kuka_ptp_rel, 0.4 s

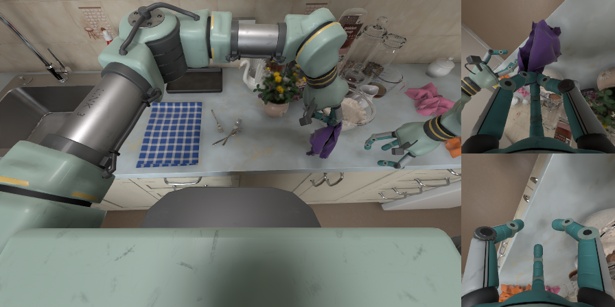R joints 71 91 -83 111 110 -80 44, 375 -496 1000, 17 9 -98, 98 -2 17, 54, tips 0 -35 147, 30 17 147, -30 18 147. L joints 95 -10 -91 82 -104 67 156, 417 -281 1118, 0 -53 -85, 14 84 -52, 1, tips 0 4 146, 9 -5 147, -6 -10 143. Torso joints 466. Base. Head 0 60. Camera 92 -4 1485, 50 0 -87, 0 -100 0

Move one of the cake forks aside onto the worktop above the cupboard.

R: PTP_REL {A1 0.02, A2 -1.91, A3 0.40, A4 1.35, A5 -1.23, A6 -1.14, A7 3.45}
R: GRIP(54.0)
L: PTP_REL {A1 -1.64, A2 3.05, A3 -1.41, A4 3.54, A5 -1.18, A6 -1.04, A7 0.26}
L: GRIP(44.6)
